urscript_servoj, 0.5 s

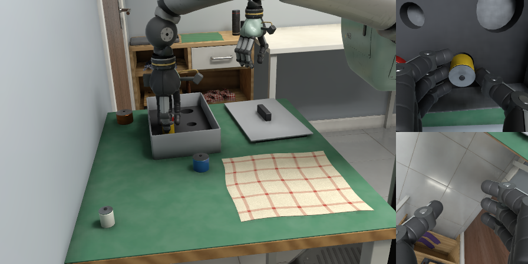R joints 150 66 -136 137 -82 22 112, 364 -330 114, 0 0 -100, 75 66 0, 46, tips 0 -33 145, 23 31 146, 0 31 146, -23 31 146. L joints 110 9 -118 71 -72 26 62, 625 71 58, 1 0 -100, 0 100 0, 29, tips 0 24 145, 23 -19 146, 0 -22 147, -23 -20 147. Torso joints 604. Base. Camera 496 1019 449, 5 -91 -41, -100 -3 -4
servoj([2.6152, 1.1481, -2.3793, 2.3996, -1.4230, 0.3757, 1.9616]) # right
rq_move(161) # right
set_thumb([0.000, -0.033, 0.145]) # right
set_index([0.023, 0.031, 0.146]) # right
set_middle([0.000, 0.031, 0.146]) # right
set_ring([-0.023, 0.031, 0.146]) # right
servoj([1.9198, 0.1490, -2.0678, 1.2367, -1.2521, 0.4572, 1.0771]) # left
rq_move(196) # left
set_thumb([0.000, 0.024, 0.145]) # left
set_index([0.023, -0.019, 0.146]) # left
set_middle([0.000, -0.022, 0.147]) # left
set_ring([-0.023, -0.020, 0.147]) # left
set_torso([0.604])
set_base([0.000, 0.000, 0.0000])

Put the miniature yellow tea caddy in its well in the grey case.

rq_move(160) # right
set_index([0.023, 0.031, 0.147]) # right
set_middle([0.000, 0.031, 0.147]) # right
set_ring([-0.023, 0.031, 0.147]) # right
servoj([1.9083, 0.1428, -2.0997, 1.2433, -1.2084, 0.4548, 1.0972]) # left
rq_move(191) # left
set_thumb([0.000, 0.025, 0.145]) # left
set_index([0.023, -0.021, 0.146]) # left
set_middle([0.000, -0.024, 0.147]) # left
set_ring([-0.023, -0.020, 0.146]) # left
